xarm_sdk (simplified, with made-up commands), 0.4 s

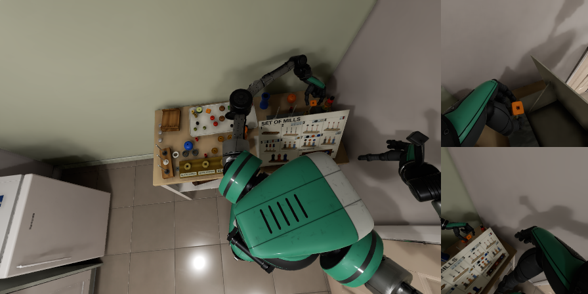R 329 -108 439, 16 52 -84, 87 -47 -13, 96, tips 15 -12 123, 21 106 124, 4 106 125, -13 107 122, -28 104 102. L 573 142 189, -44 -31 -84, -62 79 3, 23, tips 14 -20 124, 15 -74 125, 6 -43 74, -10 -40 66, -22 -40 59. Base. Camera -104 110 1070, 24 28 -93, 59 -80 -9
right.set_servo_cartesian([328.5, -108.2, 438.6, -171.3, -32.1, 56.8])
right.set_gripper_position(850)
right.move_thumb(15.0, -12.0, 123.1)
right.move_index(21.1, 105.6, 124.2)
right.move_middle(4.0, 106.3, 125.3)
right.move_ring(-12.5, 106.7, 121.6)
right.move_little(-28.2, 104.4, 102.2)
left.set_servo_cartesian([573.2, 141.9, 188.5, 177.7, -32.4, -140.6])
left.set_gripper_position(208)
left.move_thumb(14.5, -20.1, 123.8)
left.move_index(15.0, -74.0, 125.2)
left.move_middle(6.4, -43.2, 73.6)
left.move_ring(-9.6, -40.0, 65.7)
left.move_little(-21.6, -39.7, 59.0)
base.move(0.0, 0.0, 0.0)

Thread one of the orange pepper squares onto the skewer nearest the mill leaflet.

right.set_servo_cartesian([328.0, -108.3, 438.7, -171.3, -32.2, 56.8])
right.move_thumb(14.9, -12.0, 123.1)
left.set_servo_cartesian([572.0, 140.8, 198.1, 179.5, -18.2, -141.0])
left.set_gripper_position(204)
left.move_thumb(14.6, -20.1, 123.8)
left.move_index(15.2, -74.2, 125.2)
left.move_middle(6.4, -43.3, 73.9)
left.move_ring(-9.6, -40.0, 65.8)
left.move_little(-20.7, -39.3, 59.3)
